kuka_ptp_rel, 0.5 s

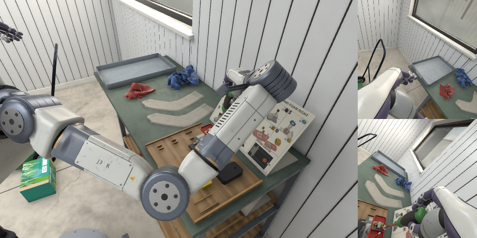R joints -28 68 73 80 106 -88 -51, 371 -656 371, 37 9 -92, 83 41 38, 25, tips 15 27 124, 24 66 125, 6 68 125, -10 43 56, -22 42 51. L joints 47 71 -15 121 80 -73 85, 518 273 437, 25 -72 -64, -91 -41 11, 96, tips 15 12 123, 21 -106 124, 4 -106 125, -13 -107 122, -28 -104 102. Torso joints 789. Camera -219 -630 739, 75 18 -63, 23 -97 0

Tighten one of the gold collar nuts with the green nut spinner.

R: PTP_REL {A1 1.37, A2 -3.57, A3 -0.74, A4 2.38, A5 0.46, A6 2.53, A7 -2.37}
R: GRIP(10.0)
